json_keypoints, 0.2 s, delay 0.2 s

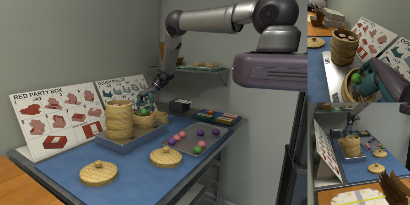R 581 -246 139, -8 31 -95, 91 41 6, 18, tips 15 24 124, 15 70 125, 6 44 68, -10 41 61, -22 40 56. Base. Camera 145 738 471, 35 -90 -26, -93 -36 1
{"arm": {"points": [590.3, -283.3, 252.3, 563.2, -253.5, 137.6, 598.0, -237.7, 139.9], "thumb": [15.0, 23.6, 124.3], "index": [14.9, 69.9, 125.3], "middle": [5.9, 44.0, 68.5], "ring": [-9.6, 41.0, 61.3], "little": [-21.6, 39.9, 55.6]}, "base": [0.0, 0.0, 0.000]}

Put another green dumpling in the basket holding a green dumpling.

{"arm": {"points": [596.7, -279.3, 207.3, 576.8, -246.5, 92.9, 598.4, -236.7, 94.5], "thumb": [15.3, 27.6, 123.6], "index": [15.2, 65.8, 124.6], "middle": [5.9, 44.2, 68.5], "ring": [-9.7, 41.2, 61.3], "little": [-21.4, 39.9, 55.5]}}
